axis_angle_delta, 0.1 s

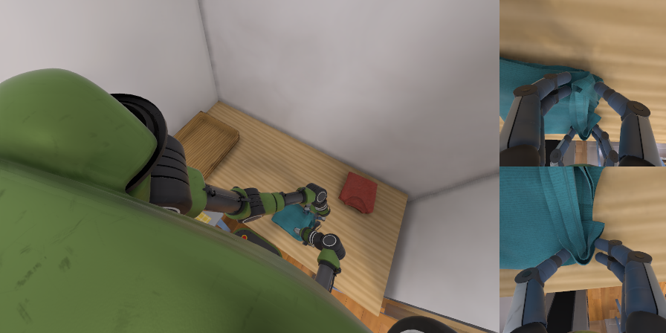R 300 -158 34, 7 -1 -100, -5 -100 0, 35, tips 0 -27 146, 12 26 147, -12 26 146. L 429 -149 38, -5 1 -100, -6 -100 -1, 34, tips 0 26 145, 12 -25 146, -12 -25 146. Base. Camera 85 33 991, 38 25 -89, 55 -84 0

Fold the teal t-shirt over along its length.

right position: 0.0 0.0 0.0; gripper: 2.7; thumb: 0.0 0.5 0.0; index: 0.0 -0.5 0.0; middle: 0.0 -0.5 0.0
left position: 0.0 0.0 0.0; gripper: 2.5; thumb: 0.0 -0.5 0.0; index: 0.0 0.4 0.0; middle: 0.0 0.5 0.0
base: 0.0 0.0 0.0
